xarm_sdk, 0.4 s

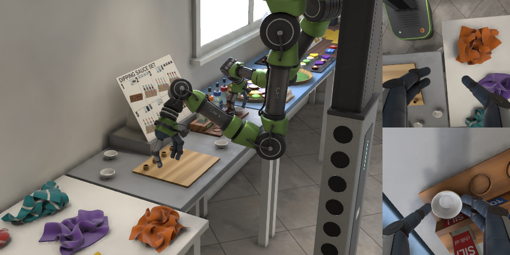R 542 -502 40, 1 4 -100, 34 94 4, 54, tips 0 -35 145, 12 36 147, -12 35 147. L 388 398 198, 0 0 -100, 17 99 0, 59, tips 0 38 145, 12 -38 146, -12 -38 146. Base. Camera -435 1652 968, 46 -79 -40, -87 -50 -1
right.set_servo_cartesian([542.1, -502.1, 39.9, 177.7, 0.0, 159.9])
right.set_gripper_position(363)
right.move_thumb(0.0, -35.4, 144.7)
right.move_index(11.5, 36.1, 146.7)
right.move_middle(-11.5, 35.1, 146.9)
left.set_servo_cartesian([387.6, 398.3, 197.7, 179.9, -0.2, 170.3])
left.set_gripper_position(397)
left.move_thumb(0.0, 38.4, 145.5)
left.move_index(11.5, -37.7, 146.5)
left.move_middle(-11.5, -37.7, 146.5)
base.move(0.0, 0.0, 0.0)

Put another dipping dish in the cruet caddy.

right.set_servo_cartesian([537.5, -482.1, 78.6, 177.7, 0.0, 162.4])
right.set_gripper_position(475)
right.move_thumb(0.0, -44.4, 145.7)
right.move_index(11.5, 42.9, 146.8)
right.move_middle(-11.5, 43.1, 147.0)
left.set_servo_cartesian([387.5, 398.5, 197.8, 179.9, -0.1, 170.3])
left.set_gripper_position(400)
left.move_thumb(0.0, 38.4, 145.2)
left.move_index(11.5, -38.0, 146.6)
left.move_middle(-11.5, -38.0, 146.6)
